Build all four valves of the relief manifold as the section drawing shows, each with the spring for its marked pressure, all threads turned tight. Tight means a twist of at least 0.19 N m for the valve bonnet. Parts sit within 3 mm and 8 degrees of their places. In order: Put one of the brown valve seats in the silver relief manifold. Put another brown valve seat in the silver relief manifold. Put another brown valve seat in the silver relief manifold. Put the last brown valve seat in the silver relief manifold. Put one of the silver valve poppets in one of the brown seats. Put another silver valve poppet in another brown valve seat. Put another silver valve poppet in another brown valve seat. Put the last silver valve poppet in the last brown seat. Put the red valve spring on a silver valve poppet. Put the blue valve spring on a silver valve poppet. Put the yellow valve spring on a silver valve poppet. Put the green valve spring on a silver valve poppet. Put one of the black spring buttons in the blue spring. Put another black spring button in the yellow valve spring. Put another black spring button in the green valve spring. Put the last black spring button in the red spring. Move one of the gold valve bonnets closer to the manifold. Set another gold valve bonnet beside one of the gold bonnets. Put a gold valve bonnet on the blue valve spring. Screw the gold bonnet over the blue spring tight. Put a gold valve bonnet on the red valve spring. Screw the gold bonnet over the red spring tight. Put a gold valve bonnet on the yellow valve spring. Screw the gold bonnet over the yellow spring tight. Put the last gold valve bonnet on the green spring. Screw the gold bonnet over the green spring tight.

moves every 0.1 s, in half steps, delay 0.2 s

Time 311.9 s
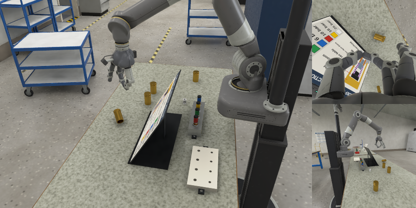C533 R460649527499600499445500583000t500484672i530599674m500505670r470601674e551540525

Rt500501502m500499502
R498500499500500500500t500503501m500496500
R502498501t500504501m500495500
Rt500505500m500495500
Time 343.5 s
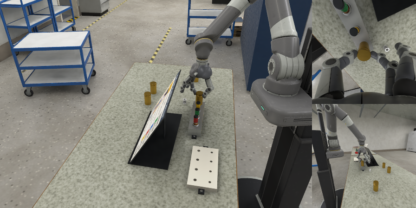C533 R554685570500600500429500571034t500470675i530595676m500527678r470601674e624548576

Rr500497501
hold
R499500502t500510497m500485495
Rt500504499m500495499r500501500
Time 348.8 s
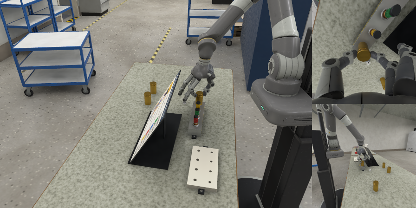C533 R554686569494600498406493466033t500470676i530601674m500526677r470602672e626544572

R500500500499598502500
R501500498500598500500
R501498498500598500500
R500500500500600500500e475492471
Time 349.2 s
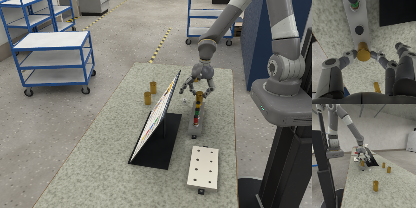C533 R553686570494600503413493549033t500470676i530595676m500526677r470596675e618538559

R501500498500576500500
R503498499500534500500
R503498499500508500500
hold
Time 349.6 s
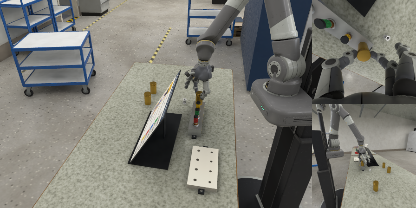C533 R554686570497600506465493594033t500470676i530594676m500526677r470595676e612537553

hold
Rt500507498m500490497
Rt500501500m500499500
R501500498501498498500t500498500m500501500
R500500500501490498500t500497500m500502500
R502500501500454500500t500496500m500503500
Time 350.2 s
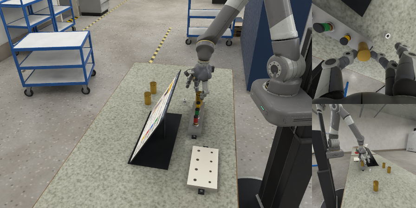C533 R554686570497600506469493595034t500470676i530594676m500527678r470595676e612537552

R502500501500418500500t500496500e524504526
R500500500500404500500t500498500
R500500500500402500500i500511494m500502500r500511495
R500500500500402500500i500517491m500502500r500520489
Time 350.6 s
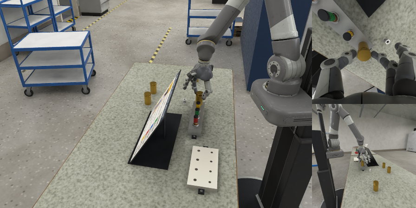C533 R554686569496600506439493579042t500466676i530594676m500531678r470595676e614537555

R500500500500402500500i500517491m500502500r500520488e533518547
R499500502500402500500i500516490r500516489
R499500502498402499500i500514489r500512491
R498500499498402499500t500499500i500511491r500508493
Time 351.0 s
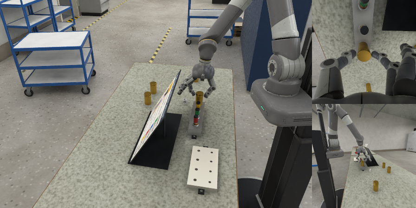C533 R554686569493600502401493515044t500465676i530609669m500533678r470612667e621540563

R500500500500402500500i500508494r500505496e526532550
R500500500500402500500
R500500500500402500500
R500502500500402500500
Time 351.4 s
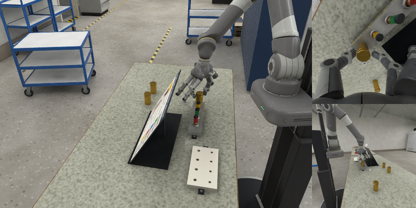C533 R554685569494600496419493442045t500465676i530623658m500533678r470623658e627546574

R500502500501402498500e508532537
R500500500501420498500
R500500500500458500500
hold
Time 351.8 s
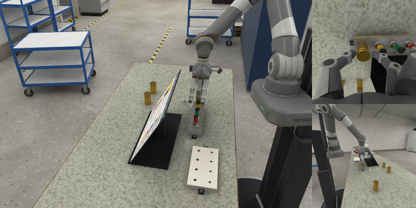C533 R554686569498600493482493402046t500464676i530625657m500533678r470625657e630553583

hold
hold
Rt500505500m500495500
hold
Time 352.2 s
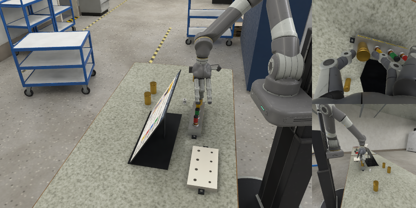C533 R554686569500600493500493400046t500464676i530625657m500533678r470625657e630554585

Rt500505500m500495500
Rt500499500m500495500
Rt500499500m500495500
Rt500501500m500499500
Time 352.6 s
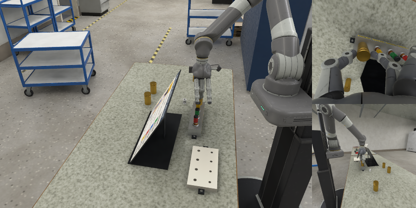C533 R554686569500600493500493400039t500467676i530625657m500529678r470625657e630554585

Rt500507499i500498502m500494498r500499501
Rt500512497i500494505m500487495r500495504
Rt500516496i500493506m500480493r500491507
Ri500493506r500492507
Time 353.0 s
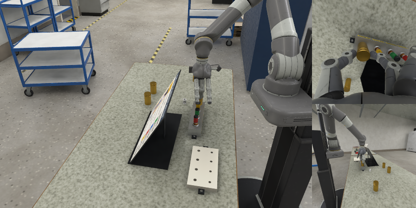C533 R554686569500600493500493400037t500467676i530624657m500527678r470624657e630554585

R500498500500514500500t500515496i500492506m500480493r500492506
R500498500500554500500i500492506r500492506
R501498498500588500500t500514496i500492506r500492506
R501498498500598500500i500492505r500492505e492472467
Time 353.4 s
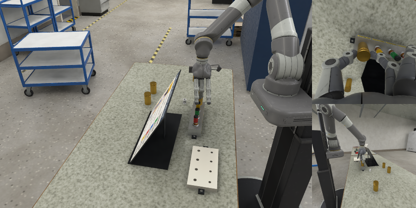C533 R554686569499600493495493400034t500469676i530617664m500526678r470616665e630554584

R501500498500598500500
R501500498500598500500i500497502r500498501e463452429
R501498498500600500500i500496502r500496502e455448415
R500498500500600500500i500495503r500495503
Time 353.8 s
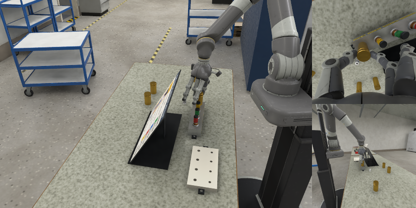C533 R554686569496600495438493421034t500469676i530608670m500526678r470607671e628548577

R500498500499600502500i500497502
R500498500499598502500i500497501r500496502
R500500500500598500500
R502500501500598500500i500499500
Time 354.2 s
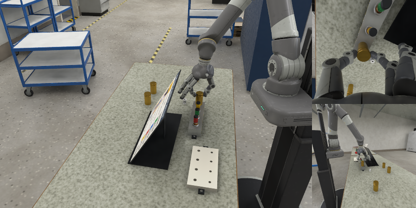C533 R554686569493600499401493487034t500470676i530603673m500526678r470602673e619539562

R503498499500598500500i500497501r500498501
R503498499500600500500i500496502e478494471
R502498501500600500500
R502498501500572500500i500496502
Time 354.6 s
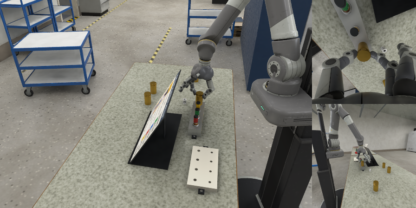C533 R553686569495600504425493566034t500470676i530600674m500527678r470599675e613536552

R503498499501530498500
hold
R503500499500500500500
hold
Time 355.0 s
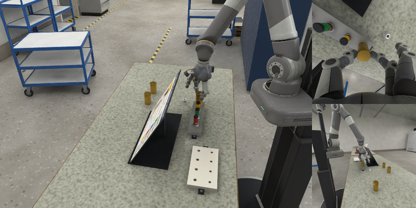C533 R553686570498600506468493595034t500470676i530596676m500526678r470598676e609536549

Rt500513496m500480493r500499500
R503498499500498500500t500506498m500490497
Rt500499500m500500501r500501500
R503500499500496500500t500498500m500502500r500501500
Rt500497500m500503500
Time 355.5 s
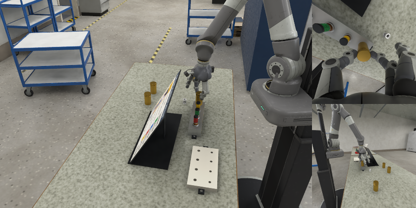C533 R553686570498600507469493595034t500469676i530595677m500527678r470597676e610536549

R503500499500472500500t500496500m500503499
R500500500500432500500m500503500
R500500500500408500500t500498500m500502500e523506528
R500500500500402500500i500511494m500502500r500510494
